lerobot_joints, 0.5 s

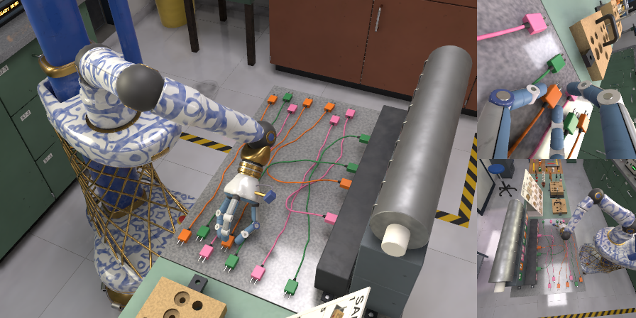R joints 10 65 48 102 79 -93 30, 571 10 822, 36 -74 -56, -65 -64 42, 33, tips 0 -24 146, 22 12 146, -21 14 146. Torso joints 493. Base. Camera 1103 -331 1754, -55 40 -73, 64 77 -6
{"j1.pos": 10.3, "j2.pos": 64.8, "j3.pos": 47.9, "j4.pos": 102.1, "j5.pos": 78.6, "j6.pos": -93.1, "j7.pos": 29.5, "grip.pos": 23, "thumb_x.pos": 0.0, "thumb_y.pos": -23.7, "thumb_z.pos": 146.2, "index_x.pos": 21.6, "index_y.pos": 12.4, "index_z.pos": 146.5, "middle_x.pos": -20.9, "middle_y.pos": 13.6, "middle_z.pos": 146.3, "t1.pos": 492.6, "forward.pos": 0.0, "left.pos": 0.0, "turn_left.pos": 0.0}

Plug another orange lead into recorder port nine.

{"j1.pos": 10.3, "j2.pos": 64.9, "j3.pos": 47.8, "j4.pos": 102.2, "j5.pos": 78.6, "j6.pos": -93.1, "j7.pos": 29.5, "grip.pos": 0, "thumb_x.pos": 0.0, "thumb_y.pos": -1.5, "thumb_z.pos": 139.1, "index_x.pos": -3.6, "index_y.pos": -2.7, "index_z.pos": 135.5, "middle_x.pos": 4.0, "middle_y.pos": -2.5, "middle_z.pos": 135.6, "t1.pos": 492.4, "forward.pos": 0.2, "left.pos": 0.1, "turn_left.pos": 0.0}
